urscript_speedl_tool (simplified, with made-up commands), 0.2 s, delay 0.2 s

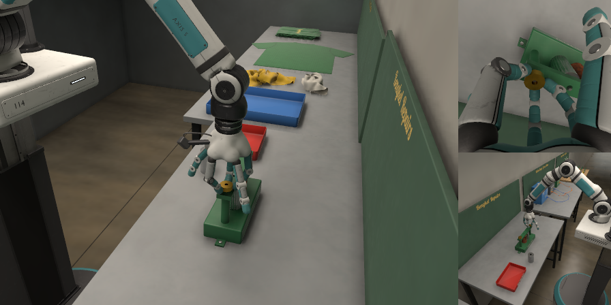R 10 519 745, 0 100 0, 73 0 68, 26, tips 0 -21 146, 93 -30 143, 12 18 147, -13 17 147, -100 -33 140. Base. Camera 676, 2 50 87, 100 -3 0

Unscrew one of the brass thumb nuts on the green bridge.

speedl(in_tool([0.001, 0.001, -0.004, -0.02, 0.00, -1.96]), a=5)
rq_move(237)
set_thumb([0.000, 0.000, 0.000])
set_index([-0.008, 0.005, 0.005])
set_middle([0.000, 0.000, 0.000])
set_ring([0.000, 0.000, 0.000])
set_little([0.000, 0.000, 0.000])
set_base([0.000, 0.000, 0.00])
